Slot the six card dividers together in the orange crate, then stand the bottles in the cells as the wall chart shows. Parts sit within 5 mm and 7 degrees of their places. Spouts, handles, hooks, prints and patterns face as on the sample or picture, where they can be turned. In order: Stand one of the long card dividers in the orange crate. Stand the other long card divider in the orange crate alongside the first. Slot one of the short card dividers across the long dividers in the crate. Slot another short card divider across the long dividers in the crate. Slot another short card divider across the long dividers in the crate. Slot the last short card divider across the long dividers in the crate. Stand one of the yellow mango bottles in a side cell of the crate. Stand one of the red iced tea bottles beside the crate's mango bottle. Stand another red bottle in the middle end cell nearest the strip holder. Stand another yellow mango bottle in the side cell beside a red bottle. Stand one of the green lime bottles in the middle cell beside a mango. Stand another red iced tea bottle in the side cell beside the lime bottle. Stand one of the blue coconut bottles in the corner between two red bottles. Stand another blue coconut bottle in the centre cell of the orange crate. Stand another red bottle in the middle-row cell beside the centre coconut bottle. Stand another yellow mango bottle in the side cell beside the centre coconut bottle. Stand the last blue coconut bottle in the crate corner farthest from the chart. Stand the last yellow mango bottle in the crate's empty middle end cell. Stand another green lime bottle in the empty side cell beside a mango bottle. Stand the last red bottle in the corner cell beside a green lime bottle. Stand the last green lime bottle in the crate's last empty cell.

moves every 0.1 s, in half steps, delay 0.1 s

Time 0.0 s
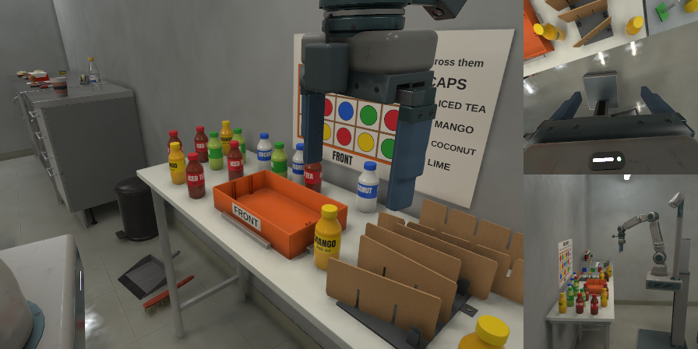C524 R521535323500600500547500412110e438446316

hold
B500500502
B500500509
B500500519
B500500531
R499500502 B500500541
B500500550
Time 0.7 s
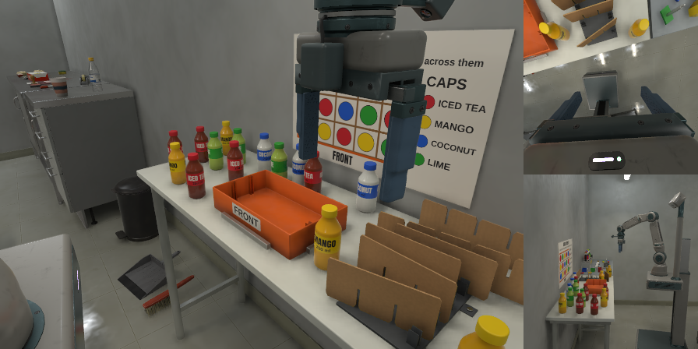C524 R520535329500600500552500414110e437446319

B500500558
R499500502 B500500564
B500500571
B500500577
B500500583
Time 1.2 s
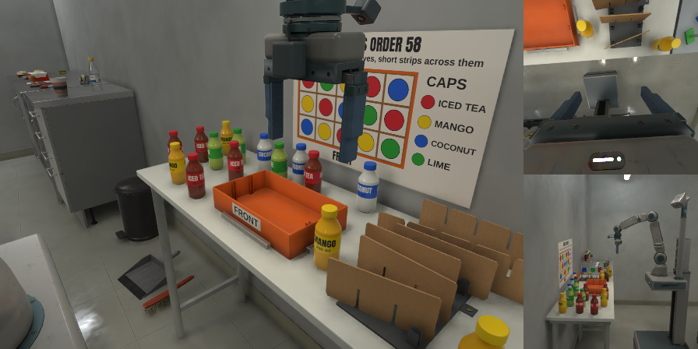C524 R512535354500600500568500427110e433446326

B500500586
R501500502 B500500589
B500500590
B500500591
B500500589
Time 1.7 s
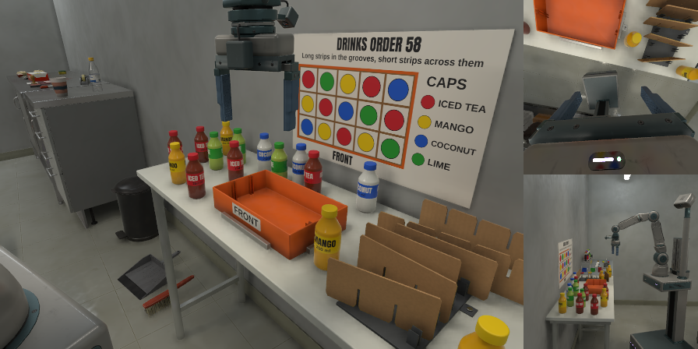C524 R492535384500600500587500451110e425446334

B500500587
B500500584
B500500580
B500500574
B500500567
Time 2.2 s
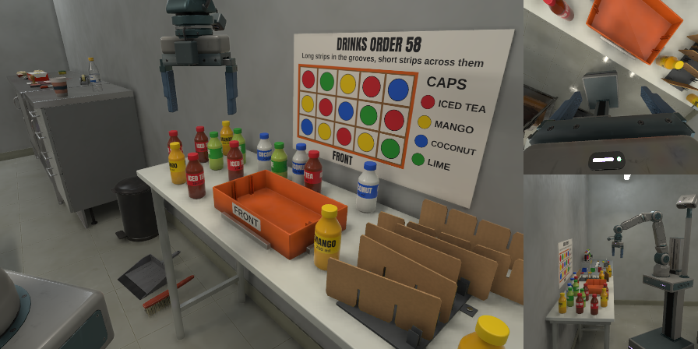C524 R466535407500600500597500478110e416446339

B500500560
B500500552
R500500498 B500500543
R502500498 B500500533
B500500523
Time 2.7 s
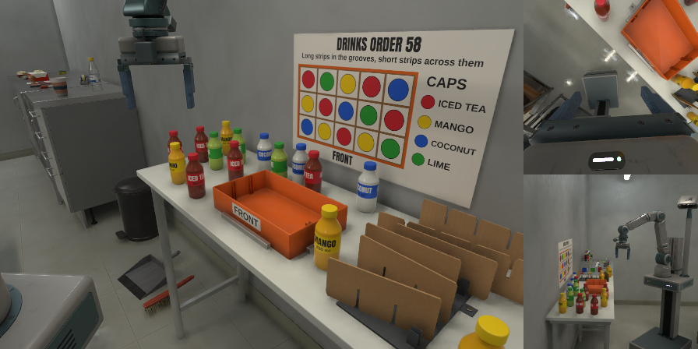C524 R445535417500600500600500496110e410446341

B500500513
R502500500 B502500502
B510500488
B522499472
R502502502 B535499455
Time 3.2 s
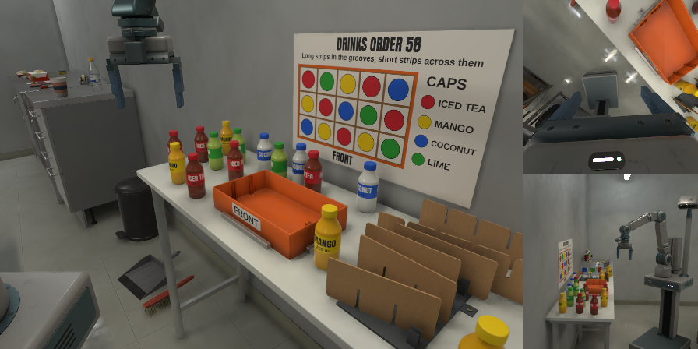C524 R444535419500600501600500498110e410446345

B546498442
R502500500 B554497433
B561496424
R504500502 B565495421
B566495420
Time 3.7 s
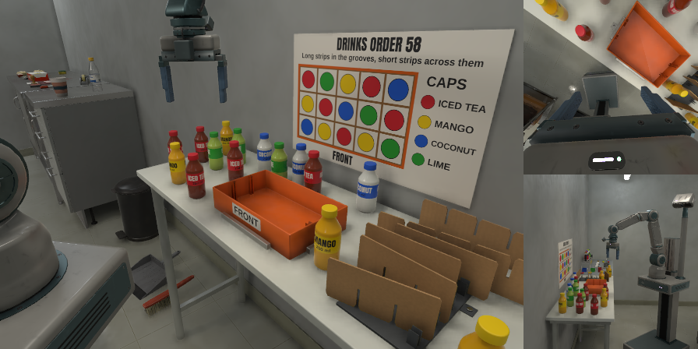C524 R471535432500600500597500477110e423446369

B564495422
B559496428
B552496437
B543497448
B532498462
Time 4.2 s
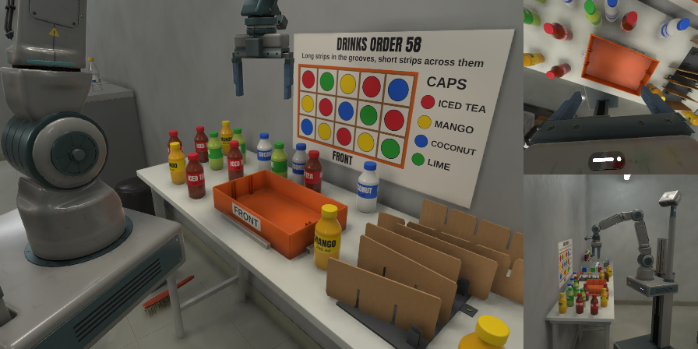C524 R505535441500600500588500453110e441446390

R497498499 B520499479
hold
R496498500
R497500499
hold
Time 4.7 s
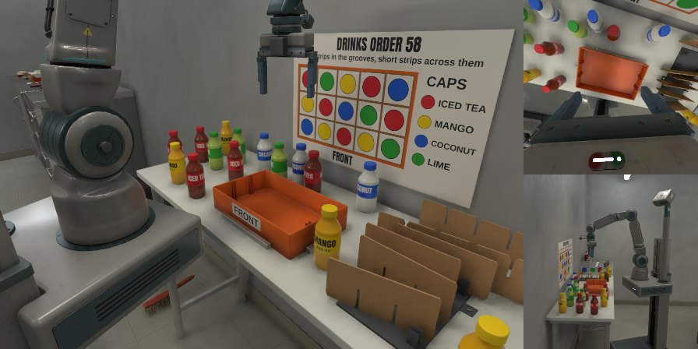C524 R512535442500600500585500448110e445446393

hold
hold
B500500500
E488498
E462495
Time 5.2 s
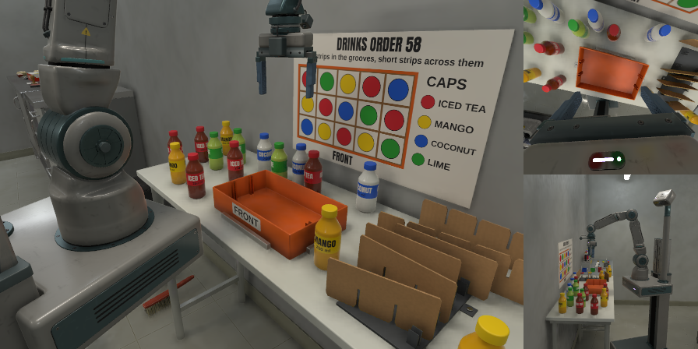C524 R513535442500600500585500448110e445446393

E427490
E394486
E373483
E370483
E385485
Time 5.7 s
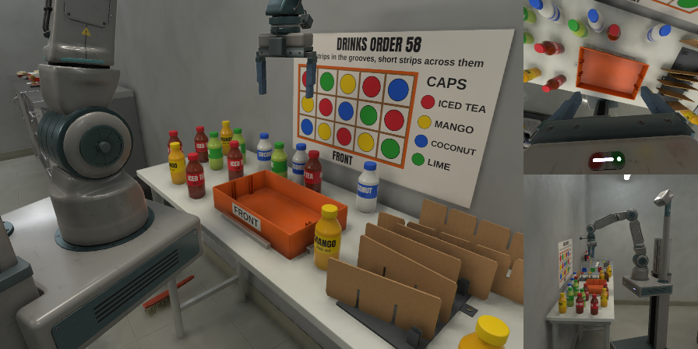C524 R512535442500600500586500448110e445446393

E416489
hold
hold
hold
hold
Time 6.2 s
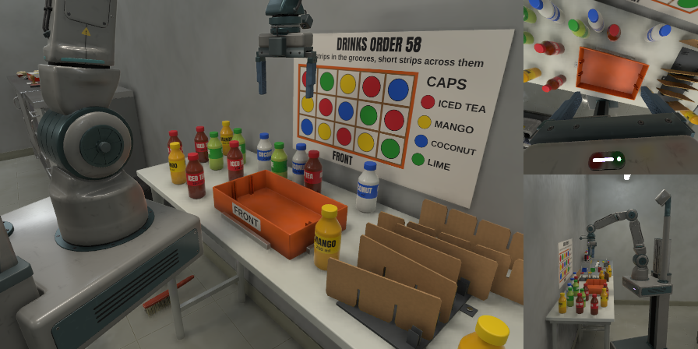C524 R512535442500600500586500448110e445446393

hold
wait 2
R510506491500508500460
R521514482500518500460
R536524470500528500460
R544528465500534500460
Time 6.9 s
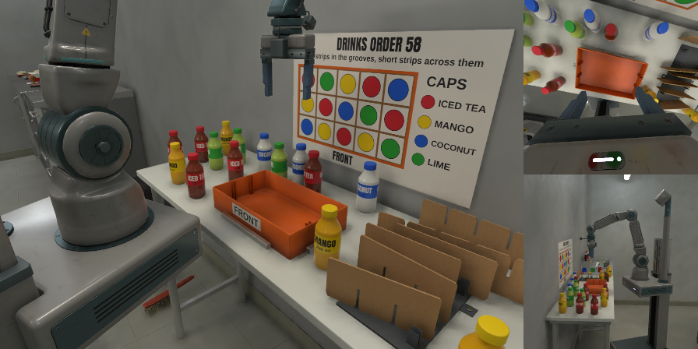C524 R515537440500600500581500442064e447447394

R549530458500538500460
R550532456500540500478
R550532456500542500500
R549532458500542500500
R551530459500540500500
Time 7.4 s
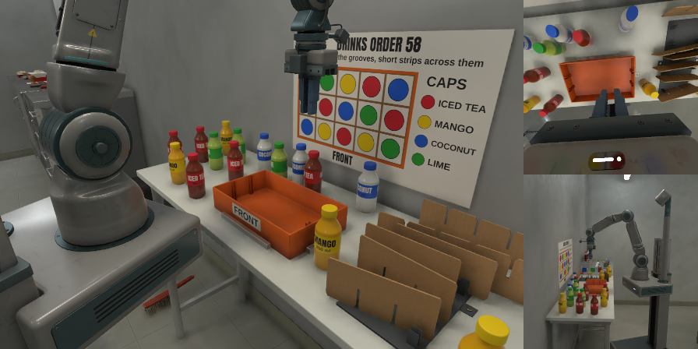C524 R527544429500600500557500418012e454449398

R551532459500540500500
R550532456500540500500
R549532458501540498500
R549530458499540497500
R549532458500540500500
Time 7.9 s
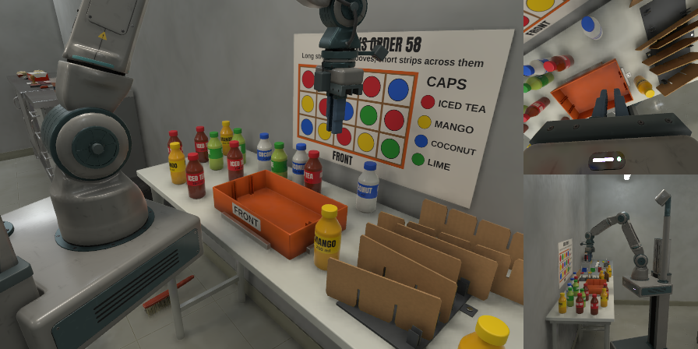C524 R540552419500600501526501403012e464454401

R551532459500540500500
R552532457500540500500
R549532458500540500500
R550532456500540500500
R551532459500540500500
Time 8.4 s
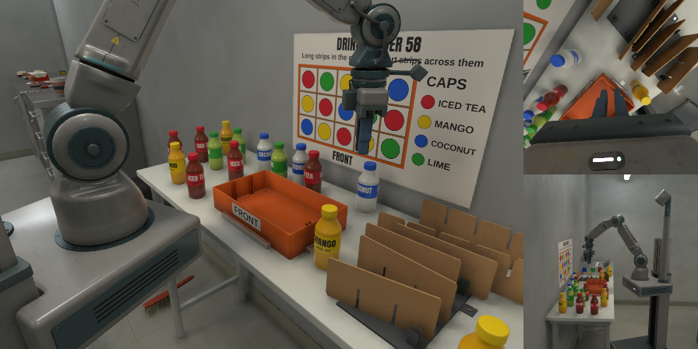C524 R552561408499600500491500400012e476461404

R551532459498540499500
R549532458498540499500
R549532458501540498500
R550530456501542498500
R550532456500540500500
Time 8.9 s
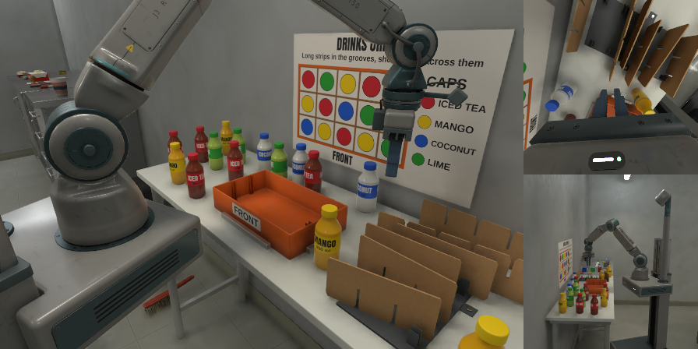C524 R565569398500600500457500410012e488470404

R548538460500540500500
R546546461500536500500
R534550472499528497500
R521548484499516497500
R508530494
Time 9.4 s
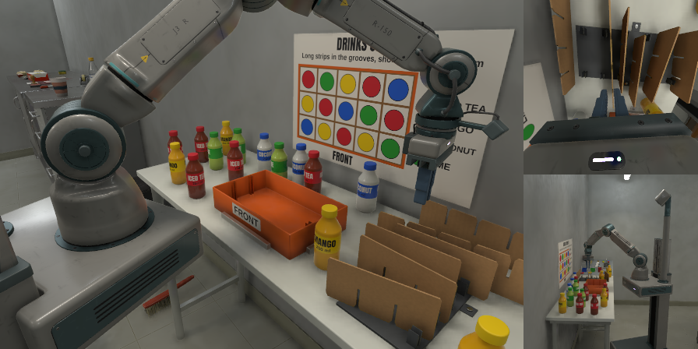C524 R575579389500600500432500426012e499480404

R503510499500502500500
hold
hold
hold
R495518496500498500500
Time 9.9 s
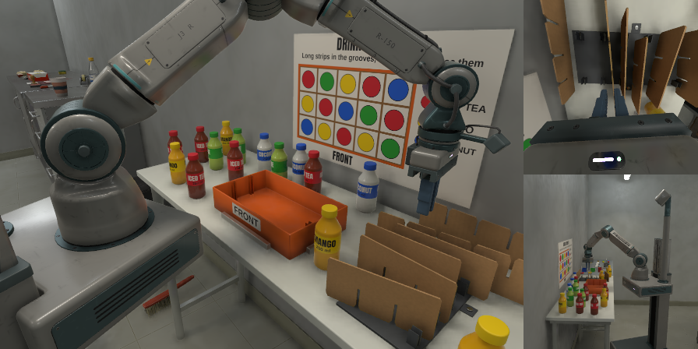C524 R576582388500600500431500427012e500481404

R494538492
R494550492
R499548496
R498538499
R499528502
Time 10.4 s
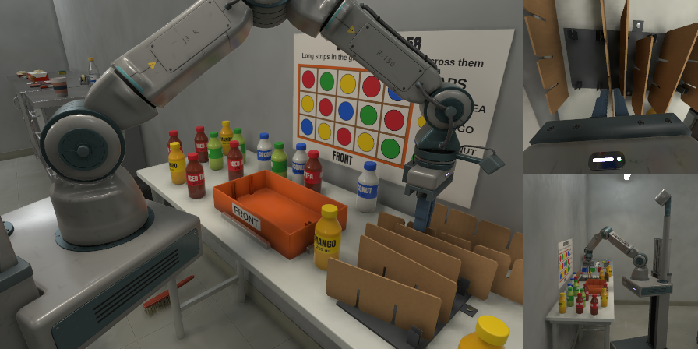C524 R575592387500600500432500427012e503485403

R499514502
hold
hold
R500500500500500500488
hold
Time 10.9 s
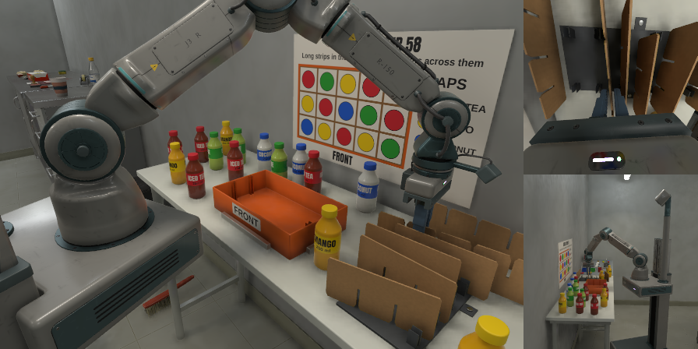C524 R575594387500600500432500427006e503486403

hold
hold
R500496500
R500474500
R498446499
R492414504
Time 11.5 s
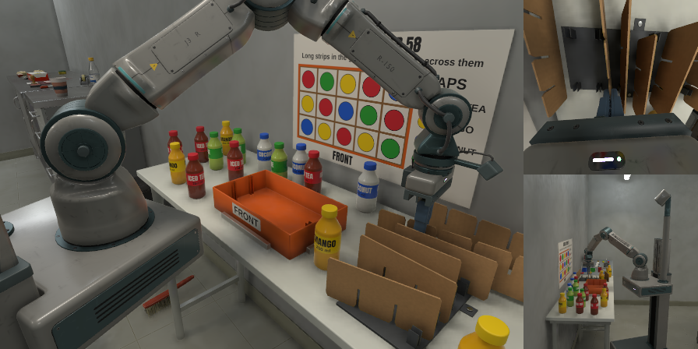C524 R575589387500600500432500427001e502484403

R483394511
R465390521500502500500
R445400534
R428420547500504500500
R417436555
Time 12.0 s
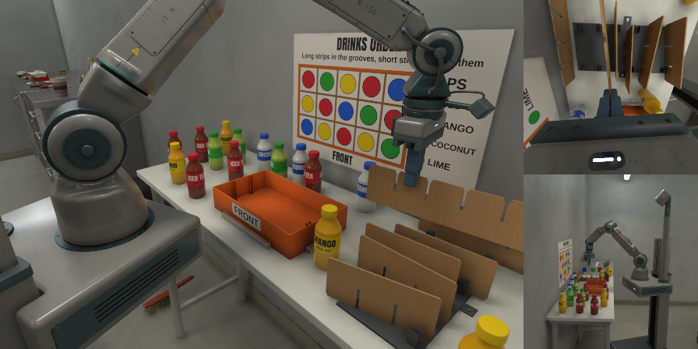C524 R565565394501600500431500428001e486468405

R406452562499504502500
R401462562499504502500
R401474564499504502500
R400482566502504501500
R397488567502504501500
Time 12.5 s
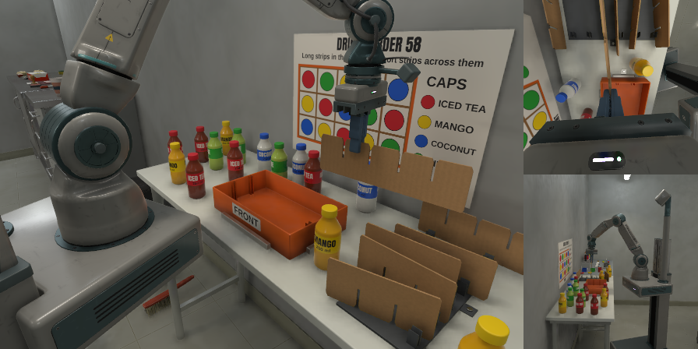C524 R541556409500600500428500430001e464455406

R398490565500506500500
R398492565
R398494565499504502500
R397500567499504502500
R398506565499506502500
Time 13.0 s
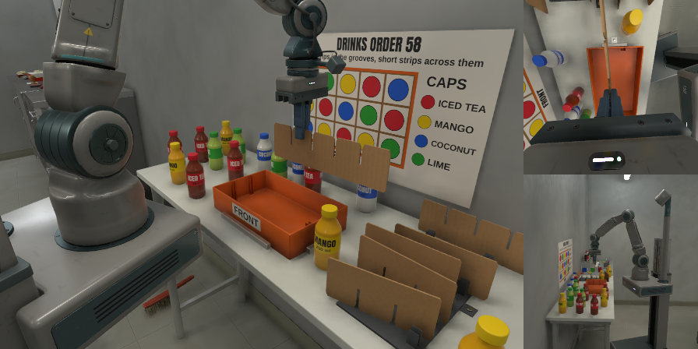C524 R515554426500600500425500433001e446448399

R401522564
R406536562502504501500
R419562554
R438578542500504500500e498512554
R463580525e507518564
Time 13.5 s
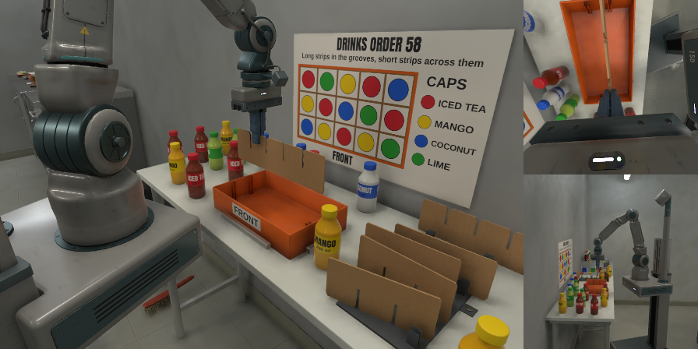C524 R494566439500600500423500436001e440447402

R483566513
R495538502
R501514498
hold
hold
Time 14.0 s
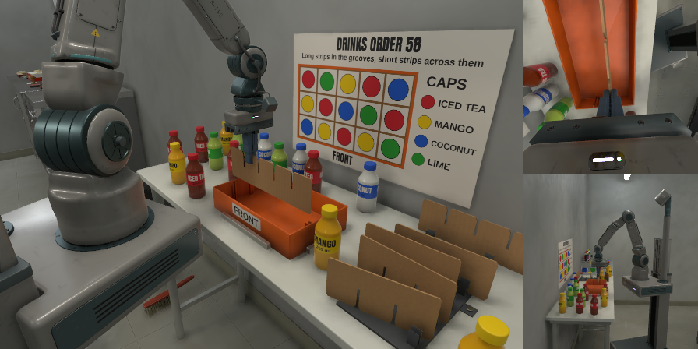C524 R491575441500600500423500436001e442450409

hold
R499516497
R497532497
R499544497
R500546500502500501500
R500550500
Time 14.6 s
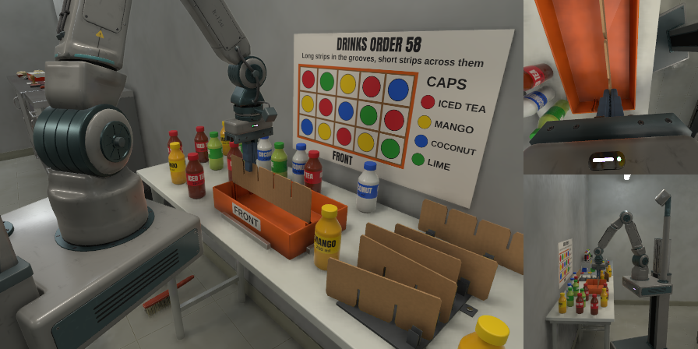C524 R491581441500600500423500436001e444452413

R500550500
R502546501
R500540500
R500530500500500500500
R500522500
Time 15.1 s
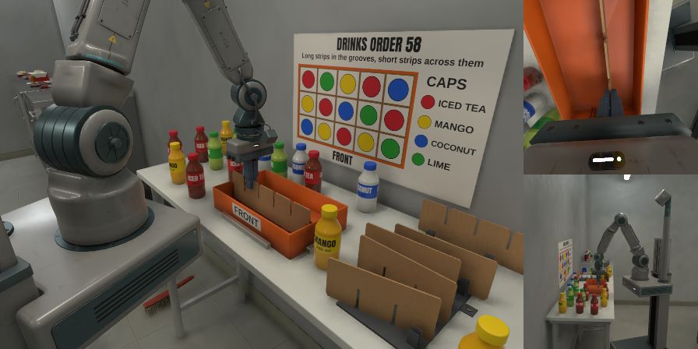C524 R491593440500600500423500436001e452457421

hold
hold
R500508500500500500523
hold
hold
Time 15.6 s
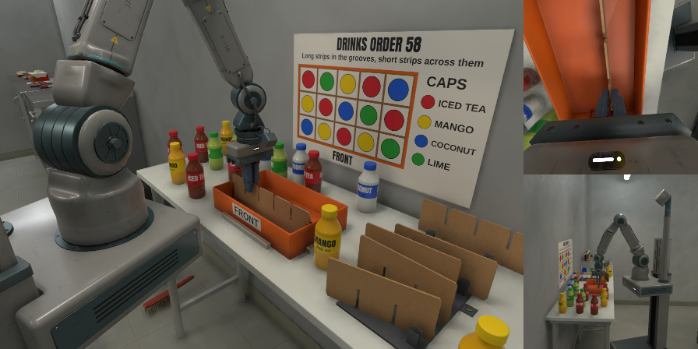C524 R491595440500600500423500437024e453458423

hold
R500492500
R500472500
R504448499
R522426491
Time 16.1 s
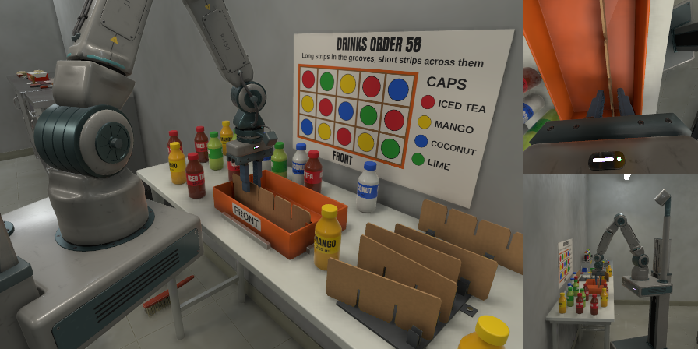C524 R491590440500600500423500436024e450456420

R547420483502500501508
R578438471503500499500
R601464462
R613488458501502496500
R615496458501502496500
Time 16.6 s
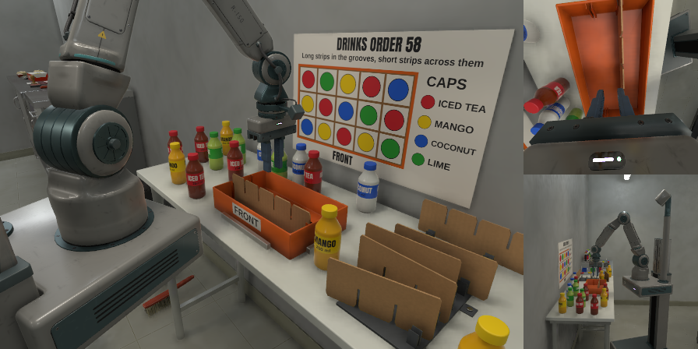C524 R511577433501600502423502437032e453454413

R615500456501500496500
R615500458503500497500
R615502458504500495500
R615500456
R615498456502502494500
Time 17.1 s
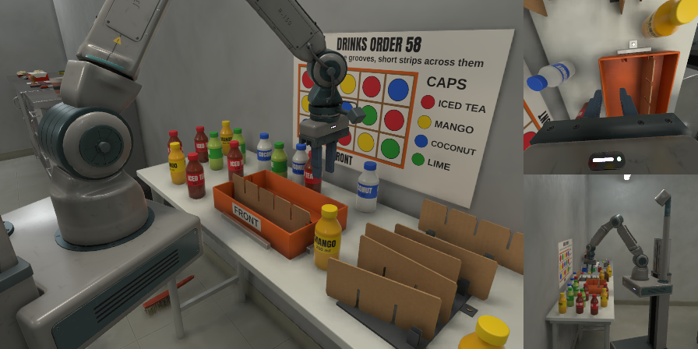C524 R539577423504600504423506437032e470461413

R615500458
R613500458504502495500
R613500458
R615498456504500495500
R615500458
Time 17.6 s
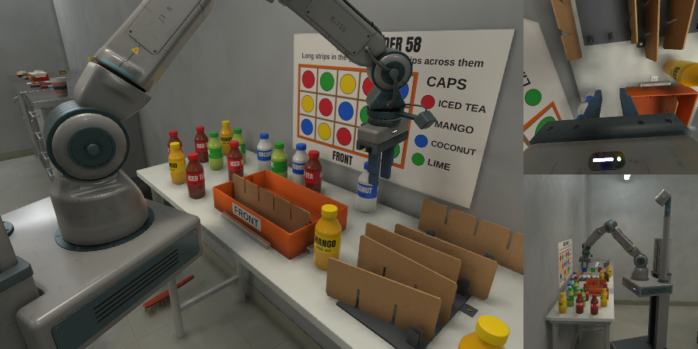C524 R568577412507600506422509438032e489472410

R615500458502500494500
R613502458
R610510459502502494500
R601524462
R573538475503500497500
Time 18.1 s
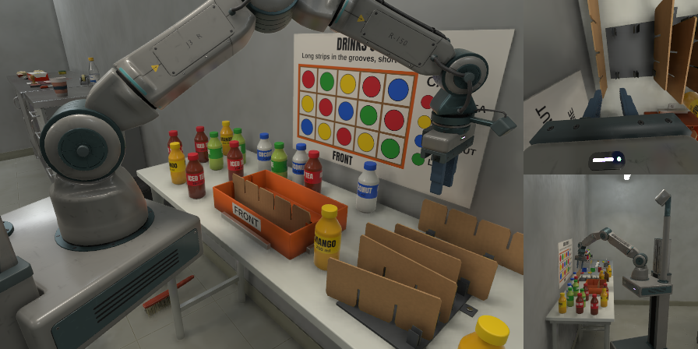C524 R596579402510599508422512439032e507491402

R539542486
R514528497
hold
hold
R500500500
hold
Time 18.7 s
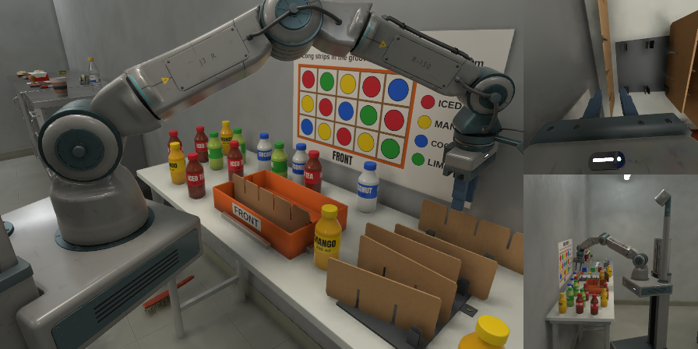C524 R601585400510599509422514439032e512498400

R498510499501502496506
R497526497503502491500
R497540497505502491500
R499546497504500495500
R501542498
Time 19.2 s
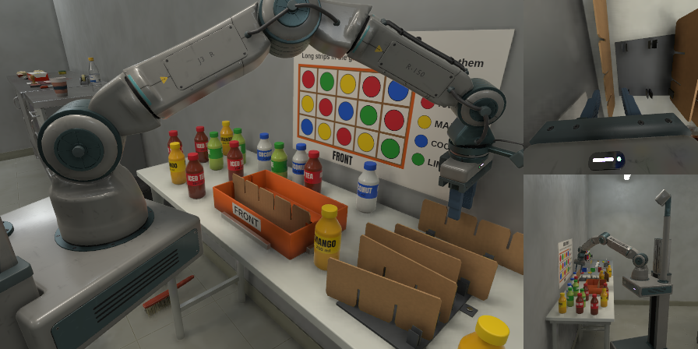C524 R600592400515598511422519440038e512498399

R500532500
R499518502
R499510502
hold
hold
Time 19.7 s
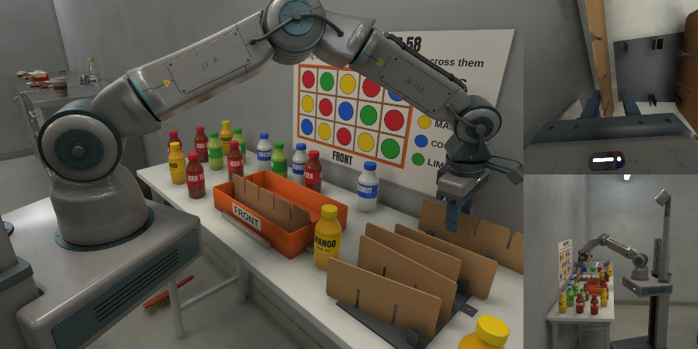C524 R601597400515598512422519440038e513500399

R500498500500500500462
hold
hold
hold
R498488499
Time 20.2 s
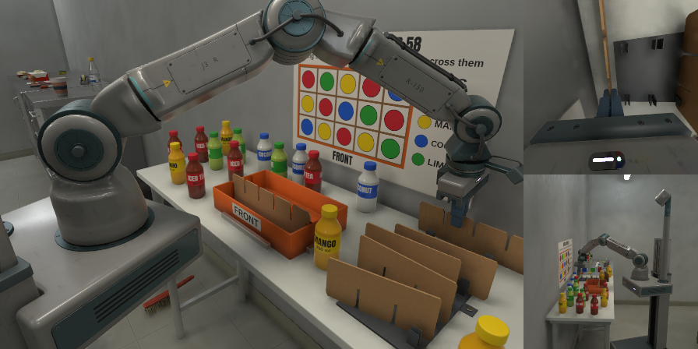C524 R601597400515598512422519440001e513500399

R498466499
R492436504
R479412512
R461402520497500501500
R441408530
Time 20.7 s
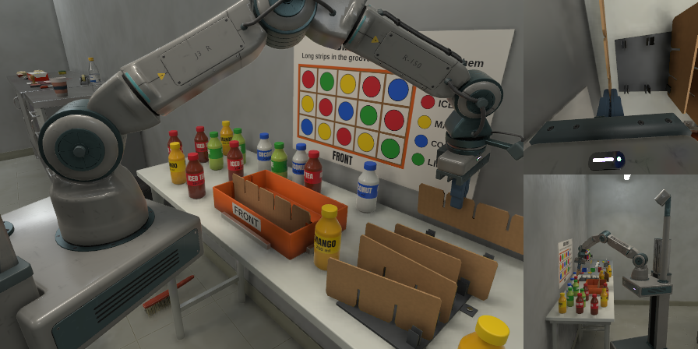C524 R597581402515598511422519440001e506489401

R426424539497500503500
R414440546496498505500
R407454547496498505500
R401464552498500506500
R399472551496500505500
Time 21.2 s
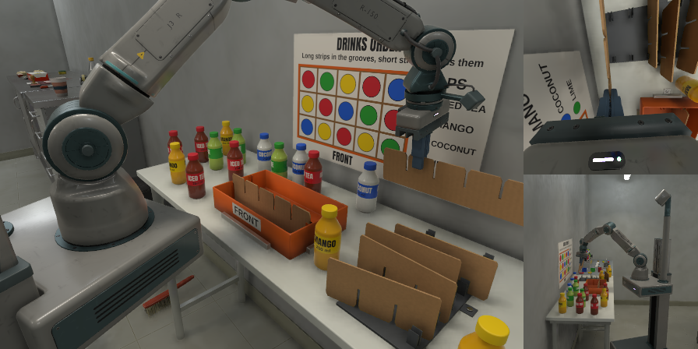C524 R576566413512599509422515439001e488471407

R398478553495500507500
R398484555495498507500
R396484552
R396484552496500505500
R396484552496500505500
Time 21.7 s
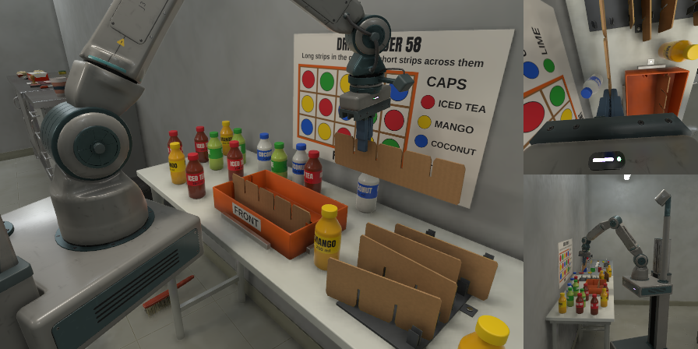C524 R550561426508599506422510438001e469459411

R398486555495500507500
R398486555496498505500
R398488555496498505500
R398494553496498505500
R399504551497500508500
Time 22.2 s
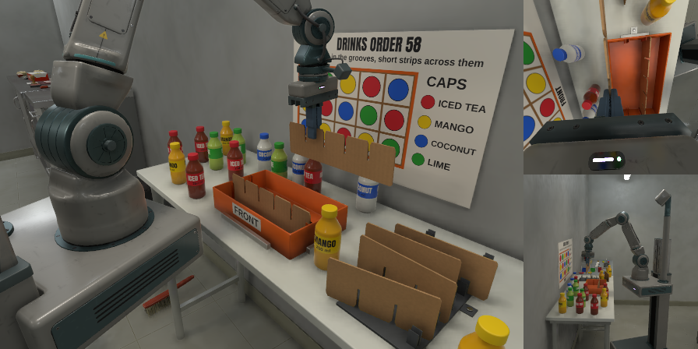C524 R524558439505600502423505437001e453452409

R401518552497500508500
R408540548496500505500
R424564541
R448576528499500502500
R474570514499500502500
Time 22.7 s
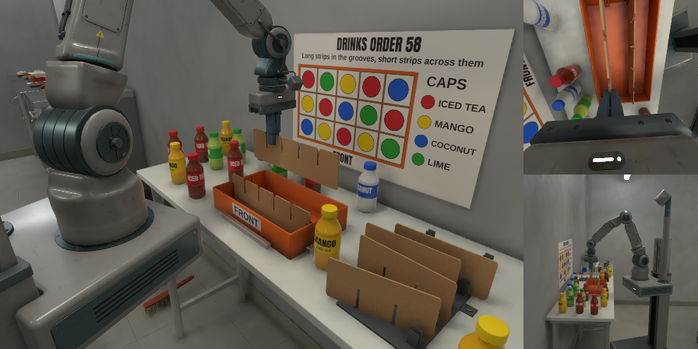C524 R503570450501600500422501437001e447452414

R492548506
hold
R500504500
hold
hold
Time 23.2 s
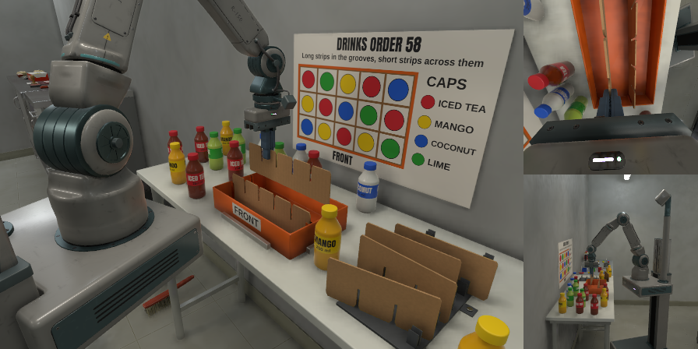C524 R502576450501600500422500437001e449454417

R500516500
R500532500501498503500
R500546500
R503548499
R500550500
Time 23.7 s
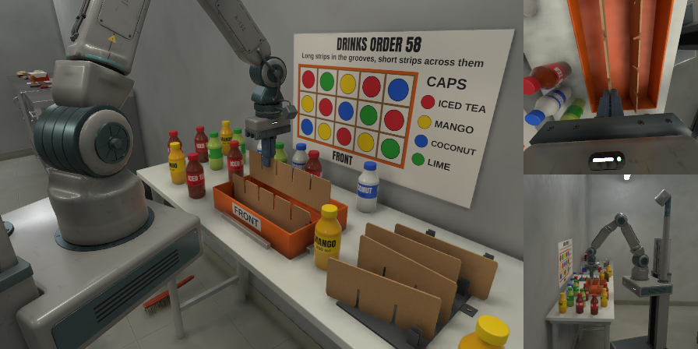C524 R502582450499600500423499436001e452457420

R500550500
R500546500
R500540500
R500530500
R500520500
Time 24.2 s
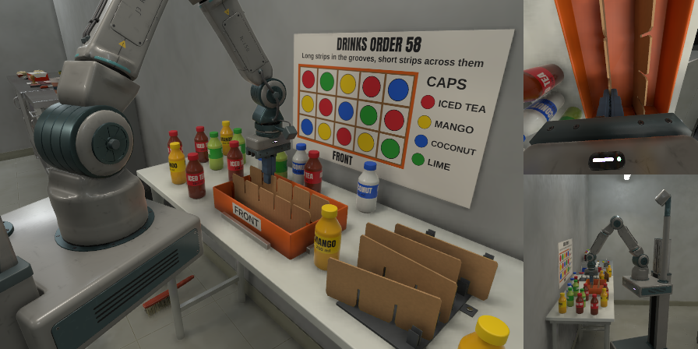C524 R502594450499600500423499436001e458463427

R500510500
R500508500
hold
hold
R500508500500500500523
